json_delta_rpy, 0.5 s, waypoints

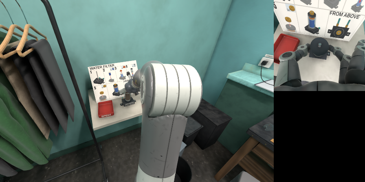R 599 -318 122, 69 -13 -71, -18 -98 0, 54, tips 0 -40 176, 30 122 160, 0 37 178, -30 124 158. Base. Head -41 33. Camera 7 99 600, 63 -54 -55, -65 -76 0

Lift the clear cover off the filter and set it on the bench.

{"arm": {"position": {"x": 0.1, "y": -0.1, "z": 8.6}, "grip": 0.23, "thumb": {"thumb_x": 0.0, "thumb_y": 12.3, "thumb_z": -2.3}, "index": {"index_x": 0.0, "index_y": -10.3, "index_z": 8.0}, "middle": {"middle_x": 0.0, "middle_y": -16.3, "middle_z": -3.3}, "ring": {"ring_x": 0.0, "ring_y": -11.0, "ring_z": 8.8}}, "head": {"pan": 0.1, "tilt": 0.0}}
